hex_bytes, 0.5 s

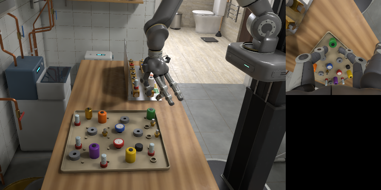R 81 549 1044, 4 100 -3, 71 -5 -70, 32, tips 0 -29 176, 30 125 157, 0 27 178, -30 125 157. Base. Camera 677, 3 47 88, 100 -6 0

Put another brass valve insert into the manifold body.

5B9A52AA480C800859C9D800800800800800800800800800800800800800800800
